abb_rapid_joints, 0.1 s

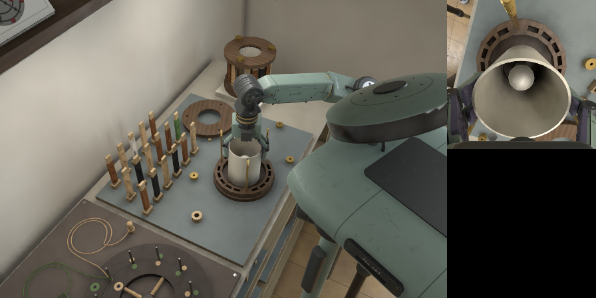R joints 67 108 -57 131 -55 101 112, 519 26 990, 0 0 -100, 63 77 0, 101. Torso joints 601. Base. Camera -141 603 1916, 56 -42 -72, -60 -80 0
MoveAbsJ [67.2,107.9,-57.5,130.5,-54.7,100.7,111.5], vmax, fine, tool0;
g_MoveTo 100.7;
Set_torso [601.0];
Set_base [0.0,0.0,0.0];

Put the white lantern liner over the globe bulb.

MoveAbsJ [67.2,107.8,-57.6,130.7,-54.8,100.7,111.6], vmax, fine, tool0;
g_MoveTo 111.8;
Set_base [-0.1,-0.2,0.0];
